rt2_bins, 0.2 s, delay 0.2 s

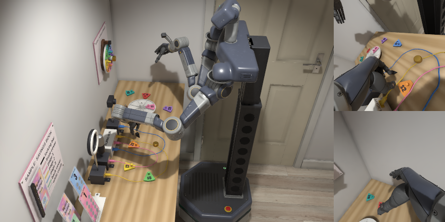R 435 -303 1105, 64 5 -77, 9 -100 0, 96, tips 15 -12 123, 21 106 124, 4 106 125, -13 107 122, -28 104 102. L 513 173 893, 4 -2 -100, 42 91 0, 11, tips 15 -29 125, 15 -66 126, 6 -43 74, -10 -40 66, -21 -39 59. Base. Camera 242 1578 2148, 5 -79 -62, -100 -7 1

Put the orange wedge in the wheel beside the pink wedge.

0 128 128 128 128 128 128 0 128 128 128 128 128 128 128 128 128 128 128 128 128 128 128 128 129 125 130 129 127 225 128 128 128 128 128 128 128 128 128 128 128 128 128 128 128 128 128 128
